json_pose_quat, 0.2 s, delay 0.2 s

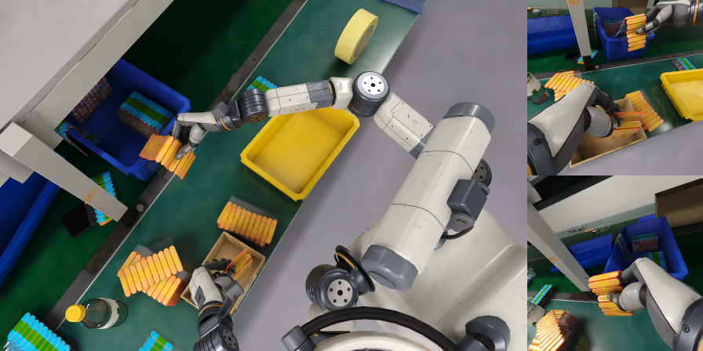R 514 261 1003, -20 79 -58, 97 24 0, 0, tips 15 40 124, 22 51 126, 4 54 125, -12 43 120, -27 49 109. L 230 319 952, 10 -61 -79, -93 -34 14, 0, tips 15 -40 123, 22 -52 125, 5 -53 124, -13 -48 122, -27 -50 109. Camera 101 311 1796, 28 -21 -94, -61 -79 -1
{"right": {"position": [0.514, 0.261, 1.003], "rotation": [0.363, -0.545, -0.701, -0.284], "gripper": 0.000, "thumb": [0.015, 0.040, 0.124], "index": [0.022, 0.051, 0.126], "middle": [0.004, 0.054, 0.125], "ring": [-0.012, 0.043, 0.120], "little": [-0.027, 0.049, 0.109]}, "left": {"position": [0.230, 0.319, 0.952], "rotation": [0.238, 0.786, -0.525, 0.223], "gripper": 0.000, "thumb": [0.015, -0.040, 0.123], "index": [0.022, -0.052, 0.125], "middle": [0.005, -0.053, 0.124], "ring": [-0.013, -0.048, 0.122], "little": [-0.027, -0.050, 0.109]}}

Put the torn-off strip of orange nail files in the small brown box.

{"right": {"position": [0.514, 0.261, 1.004], "thumb": [0.019, 0.068, 0.111], "index": [0.019, 0.033, 0.118], "middle": [0.005, 0.045, 0.120], "little": [-0.028, 0.049, 0.109]}, "left": {"position": [0.236, 0.321, 0.882], "rotation": [0.256, 0.790, -0.518, 0.205], "thumb": [0.017, -0.063, 0.112], "index": [0.019, -0.034, 0.116], "middle": [0.005, -0.044, 0.120], "ring": [-0.013, -0.047, 0.121]}}
